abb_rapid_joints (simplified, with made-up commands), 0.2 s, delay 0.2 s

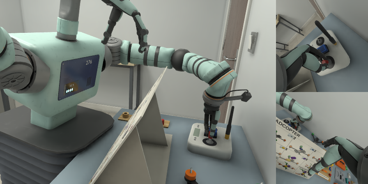R joints 148 74 -78 127 -105 112 -131, 358 -113 357, -8 0 -100, 100 0 -8, 81, tips 13 -10 103, 18 89 104, 3 90 105. L joints 92 40 -69 81 136 -139 -136, 563 115 70, 11 -31 -94, 33 -88 33, 8, tips 13 -27 104, 20 -49 105, 5 -48 105. Torso joints 165. Base. Camera 592 -529 402, -40 86 -32, 90 43 4
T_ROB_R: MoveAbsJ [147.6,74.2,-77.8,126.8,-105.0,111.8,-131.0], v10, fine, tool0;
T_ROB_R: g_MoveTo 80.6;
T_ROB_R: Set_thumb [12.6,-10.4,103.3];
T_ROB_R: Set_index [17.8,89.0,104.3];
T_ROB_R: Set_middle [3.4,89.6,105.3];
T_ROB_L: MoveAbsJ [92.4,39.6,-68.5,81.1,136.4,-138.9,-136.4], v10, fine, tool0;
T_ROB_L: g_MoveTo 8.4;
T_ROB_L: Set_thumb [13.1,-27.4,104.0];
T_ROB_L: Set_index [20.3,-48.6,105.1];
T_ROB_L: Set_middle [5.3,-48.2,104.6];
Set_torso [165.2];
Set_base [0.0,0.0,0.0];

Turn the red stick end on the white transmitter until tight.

T_ROB_L: MoveAbsJ [93.8,39.6,-70.6,79.6,138.3,-136.0,-129.7], v50, fine, tool0;
T_ROB_L: g_MoveTo 15.1;
T_ROB_L: Set_thumb [13.1,-23.3,104.1];
T_ROB_L: Set_index [20.4,-51.8,105.2];
T_ROB_L: Set_middle [5.2,-51.9,104.6];
Set_base [-0.1,-0.1,0.0];
